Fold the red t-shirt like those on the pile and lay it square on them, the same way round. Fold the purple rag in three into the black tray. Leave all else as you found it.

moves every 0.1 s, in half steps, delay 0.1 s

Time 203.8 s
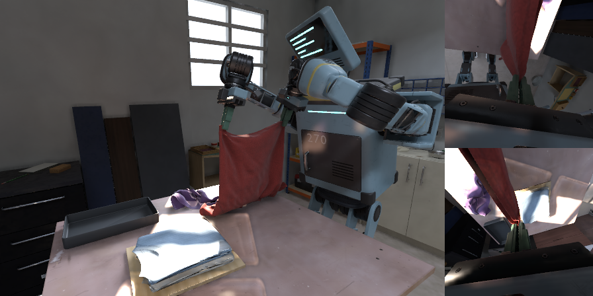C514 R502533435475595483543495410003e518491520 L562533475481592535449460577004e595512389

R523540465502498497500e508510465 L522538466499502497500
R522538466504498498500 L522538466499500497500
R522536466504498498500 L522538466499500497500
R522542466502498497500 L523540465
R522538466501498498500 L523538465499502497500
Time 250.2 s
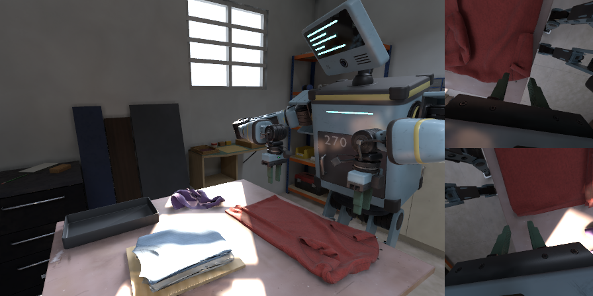C514 R556597487500600500417500445036e528547558 L606591409500600500584500555040e644523344

R507528493500500500497 L509536504
R507534493 L511542505
R508536491 L512546508500500500497
R508538491 L512546508
R508538491 L510546507
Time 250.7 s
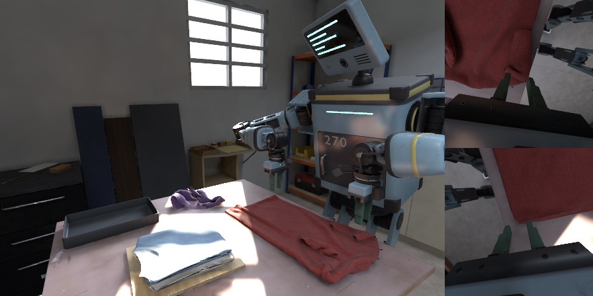C514 R558607485500600500417500445033e529553555 L608603411500600500584500555034e643532345

R507534490 L508542505
R507530493500500500497 L510538507
R504524493 L508530505e499514502
R505518496 L506522502500500500497e499508502
R504510498 L503512502
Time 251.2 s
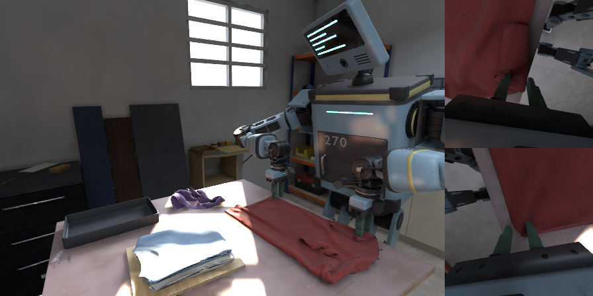C514 R560615483500600500417500445030e530557553 L611613412500600500583500555034e643537345

hold
hold
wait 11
R500504500 L500504500
R500506500500500500495 L500508500500500500493
R498506499 L498506499
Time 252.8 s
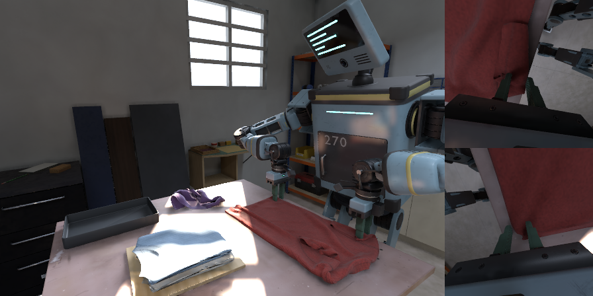C514 R560616482500600500417500445029e530558553 L611614412500600500583500555031e643538346

R497506498501500498493 L497506498501500498494
R497506498501500498493 L497506498
R497506498500500500490 L498506496501500498495
R497506498500500500496 L496506495
R497506498501500498497 L496506495500500500494
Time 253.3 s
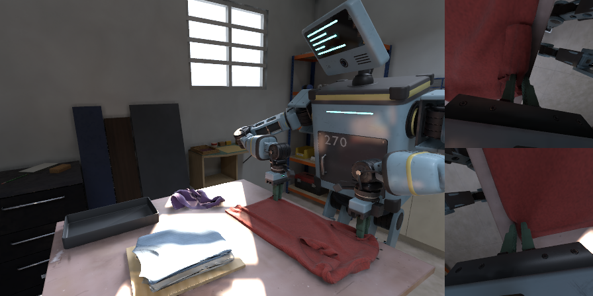C514 R559616482499600500417499445011e530558553 L610614412500600500584500555015e643538346

R495506497501500498496 L494506494
R497506498501500498497 L495506497501500498497
R495506497 L493506496
R493506496 L494506494
R495506497 L494506494
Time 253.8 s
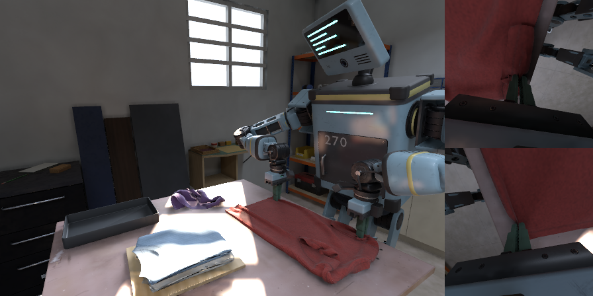C514 R558616481500600500417500445003e530558552 L609614411500600500584500555006e643537345

R495506497 L493506496
L495506497500498500490
hold
hold
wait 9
R497500501 L496498495
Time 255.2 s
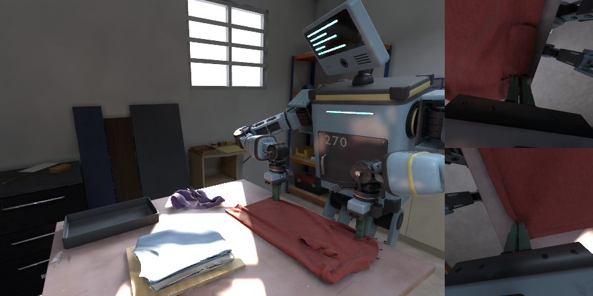C514 R558616481500600500417500445003e530558552 L608614410500600500584500555005e643537345

R496492500 L494488494
R495482497 L493478496
R493476496 L492470495
R490472493501500498500 L488466492501500498500
R487472491502500497500 L483466489502500497500
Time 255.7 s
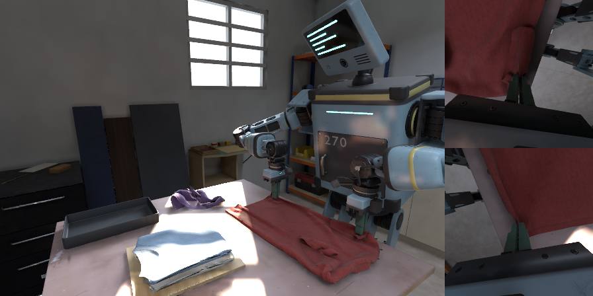C514 R556611480500600501416501445003e529555551 L606608409500600501583499555005e644533345

R482474488503500495500 L478468486503500495500
R478478486504500493500 L475472484505500492500
R476482485507500490500 L473478483507500490500
R476486482508498488500 L471484482508500488500
R476488482509500487500 L467488481508500488500e488486504
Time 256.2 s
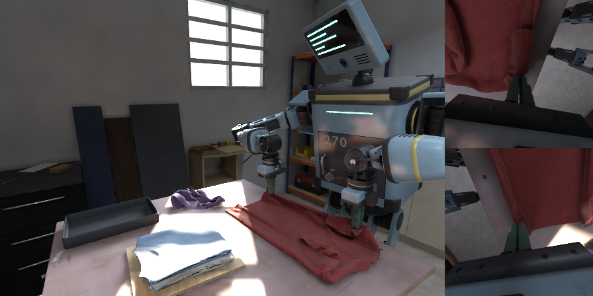C514 R550605476508600505417510445003e526552547 L599600404508600506583490555005e644528344

R473490483509500487500 L468490479509500487500
R471496482508500488500 L468494479509500487500
R473500483509500487500 L468502479509500487500
R473502483509500487500 L466506478507500485500
R471506482509500487500 L468508479507500485500
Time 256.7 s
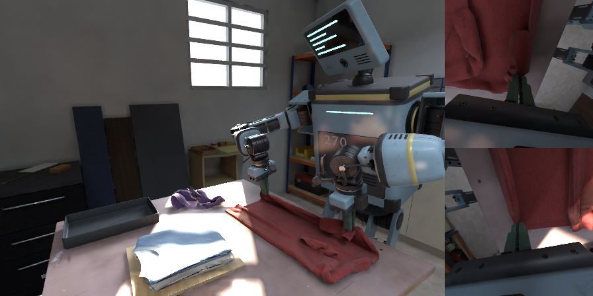C514 R543604471521597513419525447003e525552540 L590599398521597514581475553004e639528346

R473512483509500487500 L470514480509500487500
R476516485509500487500 L473520483510500485500
R480520487511500486500 L476524485510500485500
R482522488511500486500 L478528486510500485500
R487524491509500487500 L485530490509500487500
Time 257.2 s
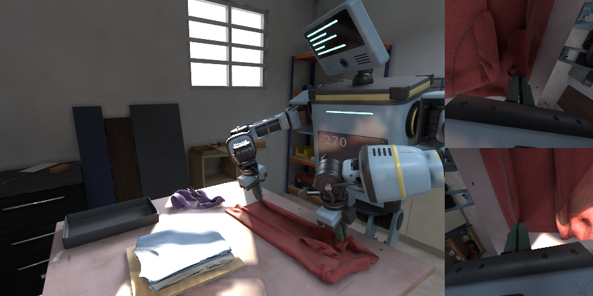C514 R536608467534591523424541450003e525554530 L583605394534591523576459550004e631534350

R492524495508500488500e501504477 L490530493508500488500
R495520497507500490500 L493524496507500490500
R495514497504500493500 L495518497505500492500
R498508499502500497500
L500504500
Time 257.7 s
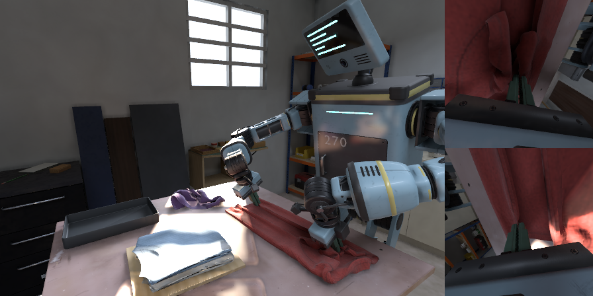C514 R535613466542587527428550452003e525555526 L581611392542586528572450547004e627539354

hold
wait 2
L500500500
hold
L495500497
R500500500501500498500 L488500492
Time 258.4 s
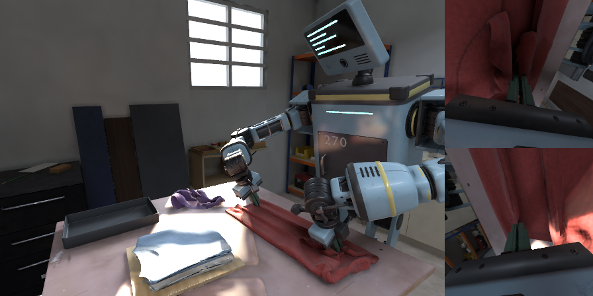C514 R535613466541587527427549452003e525555526 L581611392542587528572450548004e627539354

L487500491
L488500492e490494505
hold
hold
hold
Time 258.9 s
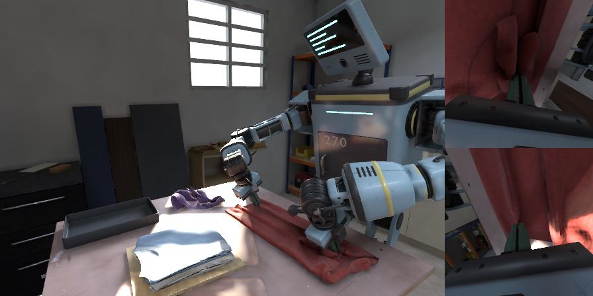C514 R535613466542586528428550452003e525555525 L579610391542587528572450547004e625538355

hold
hold
R500500500500500500506 L500500500500500500510
L500500500500500500504
R500500500500500500506 L500500500500500500505
hold
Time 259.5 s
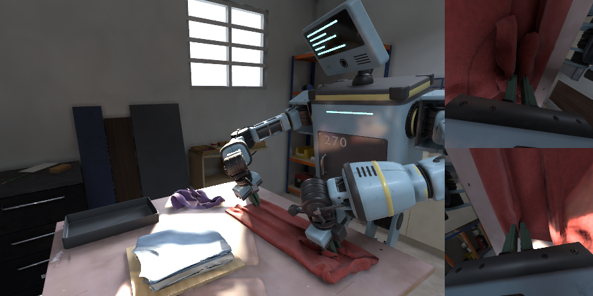C514 R535613466542587528428550452013e525555525 L579610391542587528573450548007e625538355

hold
hold
R500500500500500500507 L500502500500500500507
hold
L500500500
hold
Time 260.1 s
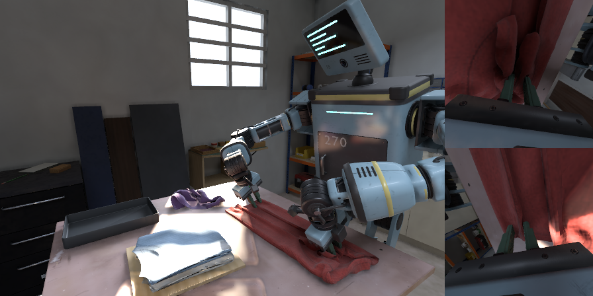C514 R535613466542587528428550452021e525555525 L579611391542587528572450548020e625538355

R495500497 L495496497
R487498491 L488492492
R478490486498502503503 L482484491499500502504
R478480483497504508500 L479474489496502507500
R483468486496508514504 L479464489493506515507
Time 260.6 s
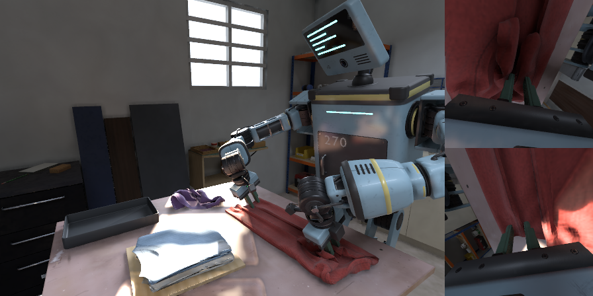C514 R532611463541587526426548453024e525555524 L576608389541587527573451548024e624537355

R492456490493514522500 L479456491490508522500
R497448493490518527503 L480452494488510526503
R497446493489520528500 L481450497487512527500e516456486
R503450495492524523500 L481450500489516524500
R514452497496530517500 L481450504494524517500
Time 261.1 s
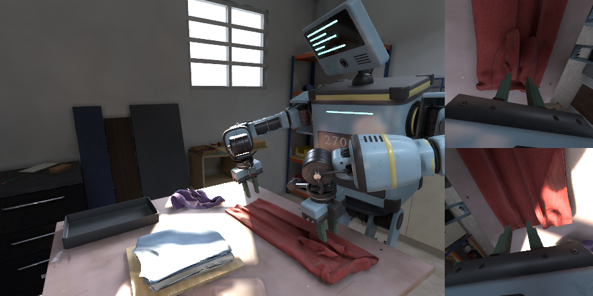C514 R530597461521597513410525464030e522547530 L570594387521597513587476543030e628526352

R521454497497532512500 L481450507496530514500
R521454497497534512500 L482450510496530514500
R523452498497534512503 L482448510496530514503
R523456501498534511500 L482450510496530514500
R522454500498534511500e493468503 L483452508496530514500e501468503
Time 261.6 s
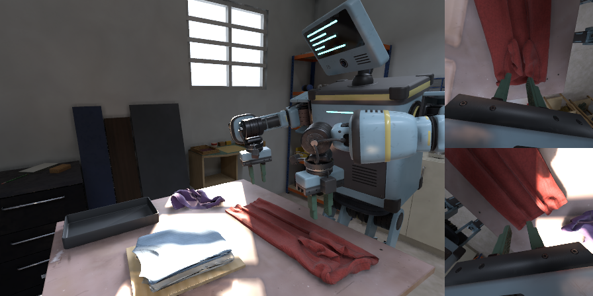C514 R536584460512599505401512494033e521543532 L565580390509599504598490517033e627519352

R520454499497534512500e492454502 L483456508496528514500
R520456499498532511500e494456498 L486462507497522512500
R520460499499530509500e496470495 L490472508497518508500
R517466499497524508500e497476493 L493482503500512504500
R513474499498520506500e496476495
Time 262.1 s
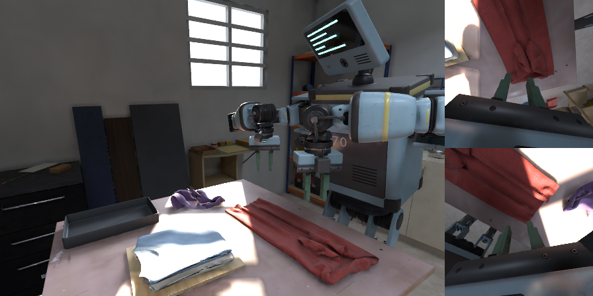C514 R541573460502600500403502523033e520533532 L562571392500600500600500497033e628513353

R507484500500514504500e498480496 L498498499
hold
hold
hold
R500500500
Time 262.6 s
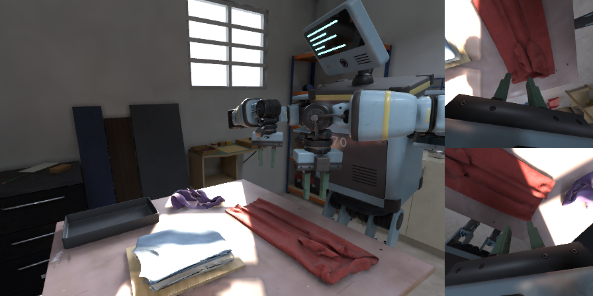C514 R542571460500600500404500529033e520531531 L561570392500600500600500497033e628513353

B500498500
B500491500
B500483500
B500476500
B500473500
B500475500
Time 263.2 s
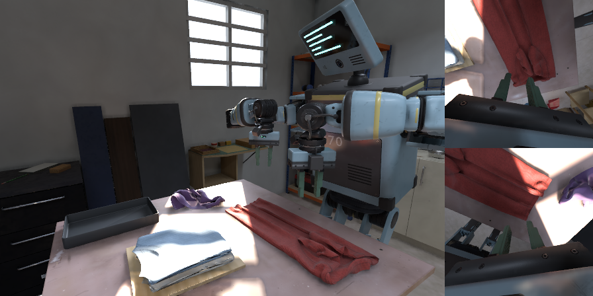C514 R537571466500600500404500529033e514531539 L557570398500600500600500497033e622513361

B500480500
B500489500
hold
hold
R502500497 L502502497 B500500500
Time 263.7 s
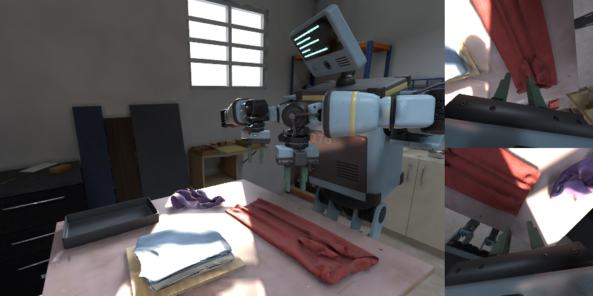C514 R533571473500600500404500529033e511531544 L553570405500600500600500497033e619513366

R500514500501500498500e496526495 L499516502501500498500e493540493
R498536503502500497500e489564488 L497538505502500497500e485590483
R499554502502500497500e482590484 L499556502502500497500e481620478
R499552497e482590484 L502554497e481620481
R501546498e486584484 L501546498e484608487
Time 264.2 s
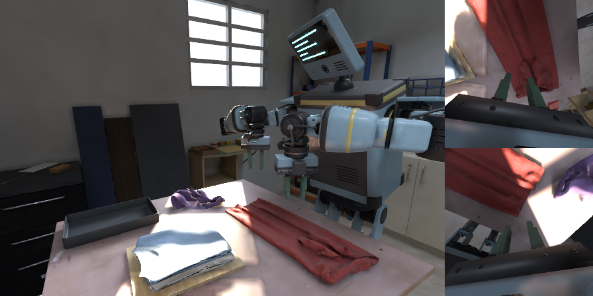C514 R533578473502600501404502529033e509543542 L553578405502600502600498497033e616529363

R502538501e488568485 L501536503e485588493
R499532502499500502500e490560486 L499530502e484576495
R499528502e488558485 L500528500499500502500e485574497
R500520500499500502500e489552481 L500516500498500503500e484568499
R500504500e493528486 L500502500e486544503
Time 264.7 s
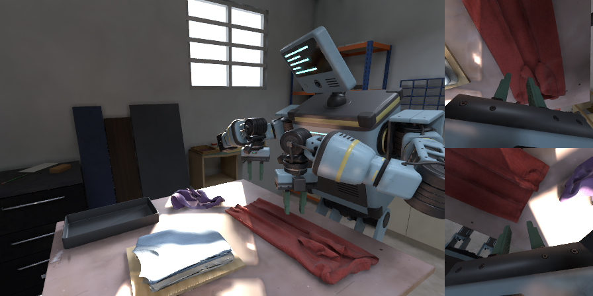C514 R533589473501600501404501528033e506562538 L553589404501600501600499497033e613555361

R500496500499500502500e499506494 Le492516505
hold
hold
hold
R500502500500506500500 L491502511497508501500e490486505
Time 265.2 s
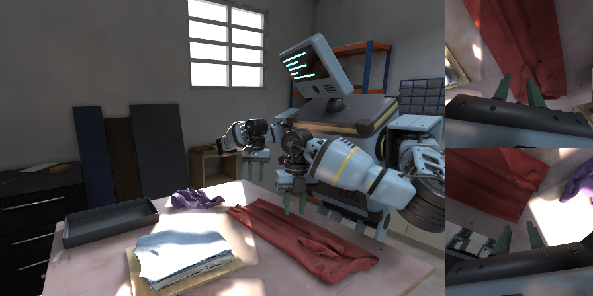C514 R533590473500600500404500528033e505566537 L553589404500600500600500497033e611560361

R502504501498510499500e499488509 L479504525497514501500e479472510
R502506501496516500500e496478517 L469504537497520501500e468460517
R502506501496520500500e494476520 L462506544496526502503e460454524
R503506502496522500500e496474521 L455506552493532503500e452448533
R505506503494524498503e498474522 L451508557493534503500e448460543
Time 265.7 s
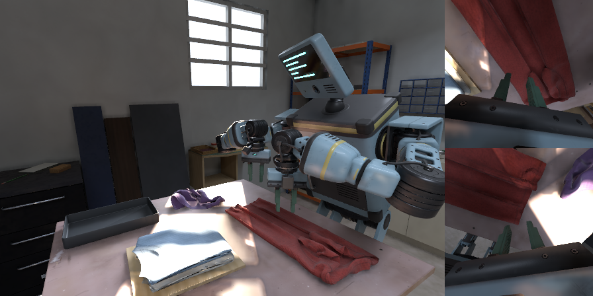C514 R534590473500600498408501539033e504562540 L547590412499600497598500482036e604552365

R503506502494526498500e498474522 L450508558493536503500e447480552
R503508502494528498500e500478519 L450508558493536503500
R504508500494528498500e500488519 L449506560495536504500
R504508500494526498500 L449508560493536503500
R503504502494526498500 L449506560493536503500
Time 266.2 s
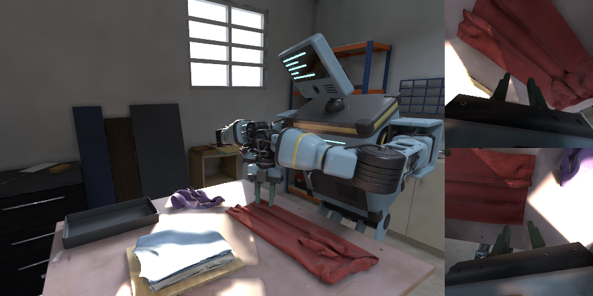C514 R535593473500600492422505563036e504556545 L531592429495600492585500448036e587546382

R503506502494526498500 L449508560493534503500
R503508502494526498500 L448506559493534503500
R503508502496526500500 L448508559495534504500
R502514501496522500500 L453514558496530502500
R503524499497518498500 L458524554496526502500
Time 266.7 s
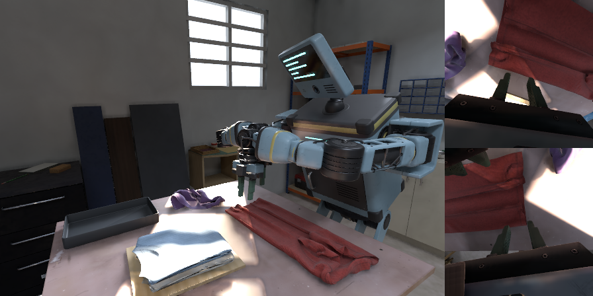C514 R536594474498599487438509578036e504558548 L518594444490599488566498425036e579546397

R502542501498510499500 L464542548
R503558502 L473556538499504502500e487522549
R502564501 L484560525e494524532
R501560498 L492556512
R500550500 L498548503
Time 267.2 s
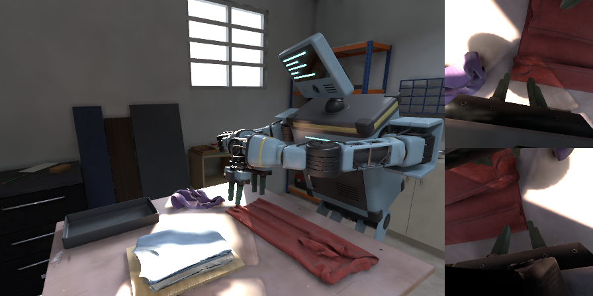C514 R536608474497599486445510583036e507566550 L510607456488598487556496418036e574552413

R500538500 L500532500
R500520500 L500518500
R500506500
hold
hold
R500506500 L500508500
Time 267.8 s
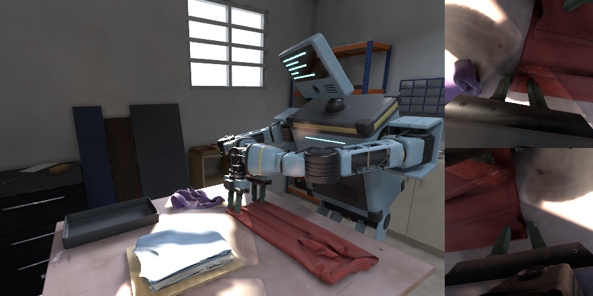C514 R537615474497599486445510583036e507569551 L509613456488598487557496418036e574555413

R500510500 L500512500
R500508500 L500510500
hold
hold
R501506498498500499494 L502510497500500500494
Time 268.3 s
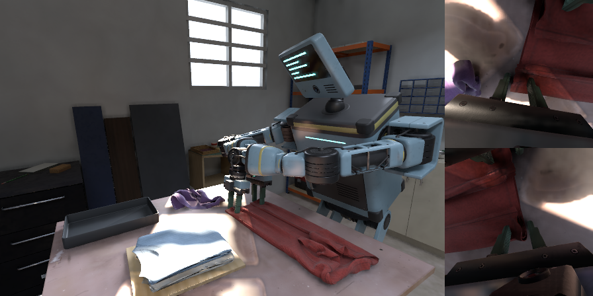C514 R537616474497599486445510583036e508569551 L509614456488598487557496418036e574555413

R500506496498500499488 L503510495502500501488
R503506492 L503510495
R504506491500500500490 L502510497503500499490
R503506492498500499490 L503512495501500498490
R500506496500500500495 L503512495500500500494
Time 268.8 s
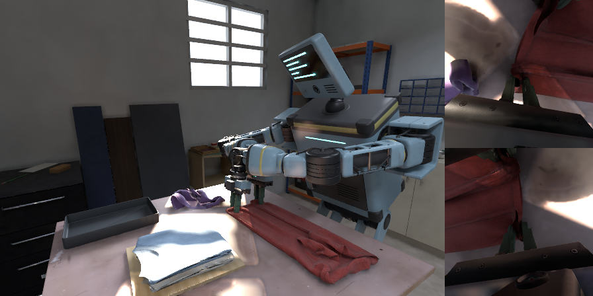C514 R538616473497599486445510583015e507570550 L510614455487598487556496418015e575555411

R502506494 L503512495
R502506494500500500496 L503512495503500499496
R503506495 L504512493
R503506495 L504512493
R502506494 L503512492
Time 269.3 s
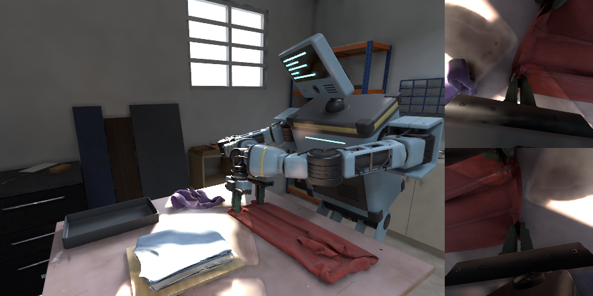C514 R538616472497599485445511583008e507570549 L511614454487598488556497417007e575555409

R502506494 L504512491
hold
hold
hold
R503494495 L503500492
R504482493e494486487 L504488491
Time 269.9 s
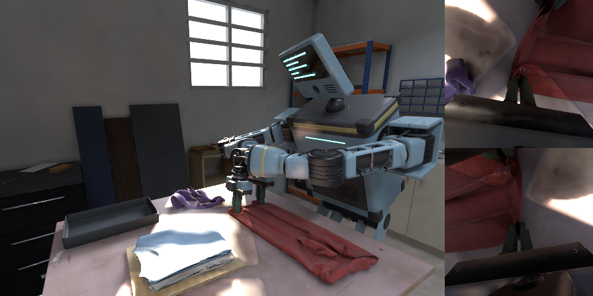C514 R539616471497599485445511583008e507570548 L511614453487598488556497417007e575555409

R504466491 L505470489
R505454492 L507454490500500500495
R508446491 L507444490
R510444488499500497500 L508444488e503462485
R513446480498500496500 L513446480
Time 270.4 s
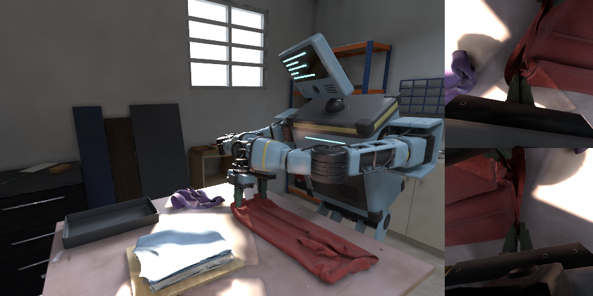C514 R540606469497599485445511583007e505565543 L513604451487598488556497417003e576551405

R517448473497500498500 L517448473
R521450468495500497500 L519450467
R523452467495500497500 L522454466502500501500
R524454466495500497500 L522456466
R525458461495500497500 L524460463503500499500
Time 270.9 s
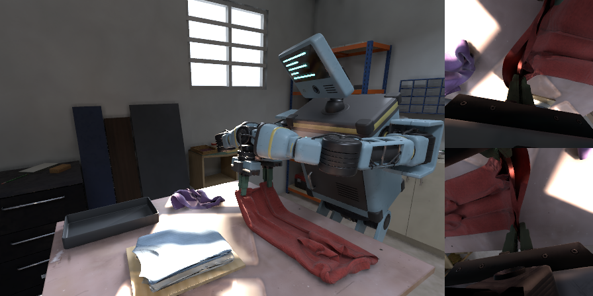C514 R546590460500598481446516582007e504558530 L518589443486598489556498417003e580542394

R527464458495500497500 L526464460504500500500
R529466455495500497500 L528468456504500500500
R532468454495500497500 L529470455504500500500
R531470456495500497500e509476449 L528470456504500500500
R530474453495500497500 L529474455504500500500
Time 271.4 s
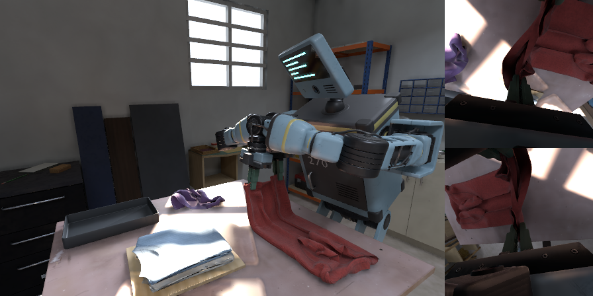C514 R553581450503597477446521582007e505554517 L525580432486599492556502417003e587539384

R531478451495500497500 L530480453504500500500
R533484450495500497500 L531486451504500500500e538496456
R534486451495500497500 L533488450504500500500e544492454
R534488451495500497500 L533486450504500500500e545500456
R534488448495500497500 L531488451504500500500e541504462
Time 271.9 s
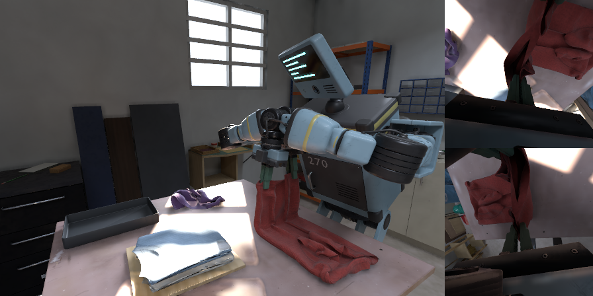C514 R562575435506596473447526581007e510549501 L535574418484599496556506417003e600538369

R534492448495500497500 L533494450504500500500e543506463
R535498449495500497500 L531500449504500500500e549510460
R536504447495500497500 L533504450504500500500e550512463
R535504446495500497500 L533504450504500500500e551514466
R534506448495500497500 L534506448504500500500e555512467
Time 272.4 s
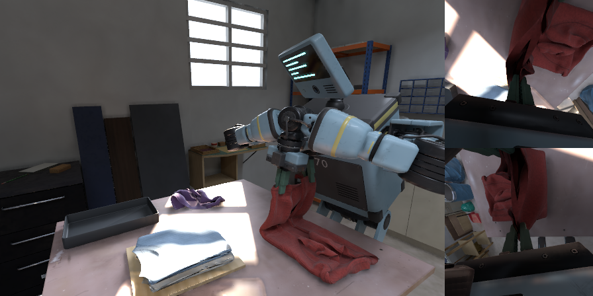C514 R572574420508595469448531580007e518548488 L544573404483599501556510418003e613541358

R534508448495500497500 L533508450504500500500
R533514450495500497500 L531514451504500500500
R533520452 L530520453504500500500
R531524451497500498500 L530526453506500502500
R531526451495500497500 L530526453
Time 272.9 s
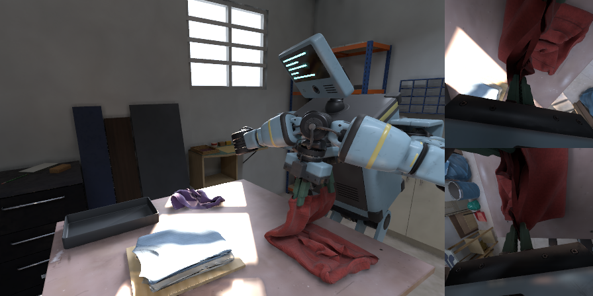C514 R580577408510593466449535579007e524550479 L552576392483598504556513418003e625544353

R529528455 L529528455503500502500
R528532456 L526532460506500502500
R526538460498500499500 L525538461506500502500
R524542463 L523544465506500502500
R522546466e526514481 L522546466e545514493
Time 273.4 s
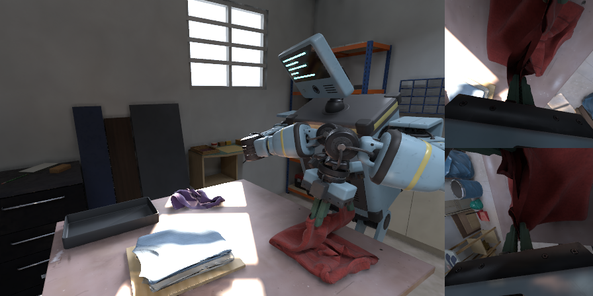C514 R588586395512592464449537578007e533554471 L560585380481598509555518419003e639550348

R521546468 L521546468503500502500
R516552475 L516550475505500503500
R514556483 L513556484506500502500
R509552487 L508554488506500502500
R508548488 L507548490
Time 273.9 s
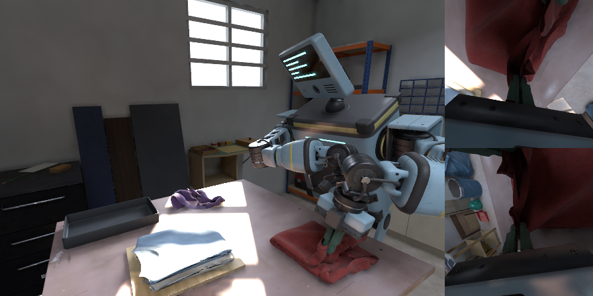C514 R594601388512592464449537578007e540561467 L565600372479597514555523420003e651557347

R505540492 L505538492503500502500
R504528493 L504528493
R502516497 L502516497502500501500
hold
hold
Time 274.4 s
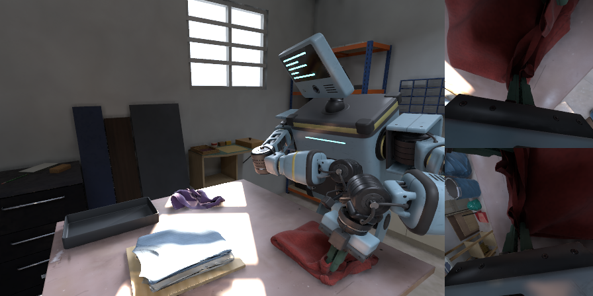C514 R595609386512592464449537578007e542565467 L566608370478596516554526420003e653559348

hold
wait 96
L500500500501500498510
R500500500500500500505 L500500500501500498505
hold
hold
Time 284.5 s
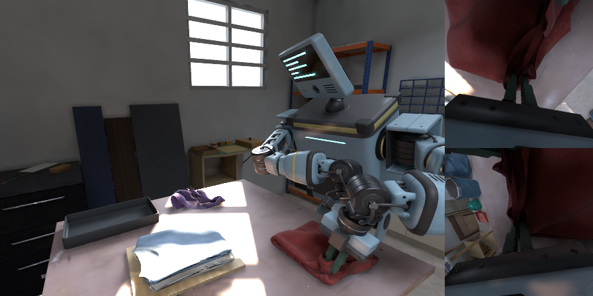C514 R595609386512592463449537578012e542565467 L566608370479596517555526420007e653559348

R500500500500500500496
hold
R500500500500500500496
hold
hold
hold
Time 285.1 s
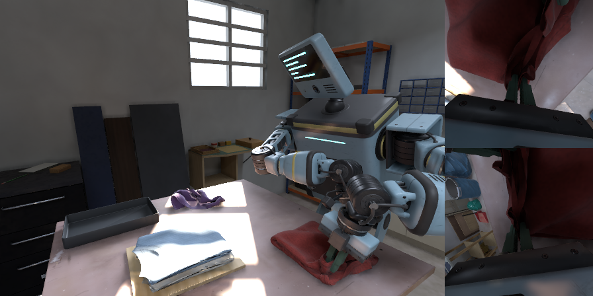C514 R595609386512592463449537578007e542565467 L566608370479596517555526420007e653559348

R500500500500500500507 L500500500500500500508
hold
R500500500500500500508 L500500500500500500509
hold
hold
